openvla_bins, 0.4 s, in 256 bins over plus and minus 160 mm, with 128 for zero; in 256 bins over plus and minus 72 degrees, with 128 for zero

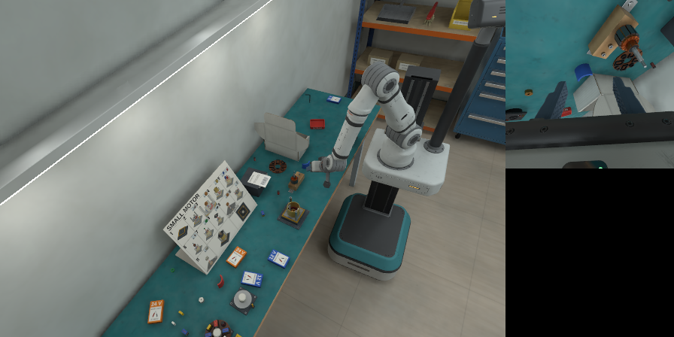R 305 3 1488, -19 12 97, -98 -1 -19, 62. Base. Camera 1273, -11 -66 -74

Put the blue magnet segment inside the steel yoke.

135 110 180 146 122 96 144 128 128 128
